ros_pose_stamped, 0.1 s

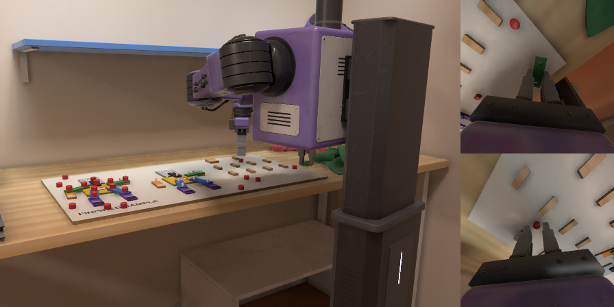R 490 -163 49, 0 0 -100, -70 71 0, 24. L 223 -181 56, 0 0 -100, -91 -42 0, 19. Base. Camera -518 834 321, 72 -67 -19, -68 -73 1
right_pose: {position: {x: 0.4901, y: -0.1632, z: 0.0487}, orientation: {x: -0.380, y: 0.925, z: -0.001, w: 0.002}}
right_gripper: {position: 0.0243}
left_pose: {position: {x: 0.2226, y: -0.1812, z: 0.0560}, orientation: {x: 0.843, y: -0.538, z: 0.002, w: 0.001}}
left_gripper: {position: 0.0188}
base: {forward: 0.0000, left: 0.0000, turn_left: 0.000}

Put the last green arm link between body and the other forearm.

right_pose: {position: {x: 0.4904, y: -0.1627, z: 0.0487}, orientation: {x: -0.380, y: 0.925, z: -0.001, w: 0.002}}
left_pose: {position: {x: 0.2549, y: -0.1264, z: 0.0649}, orientation: {x: 0.831, y: -0.556, z: -0.002, w: -0.002}}
left_gripper: {position: 0.0000}
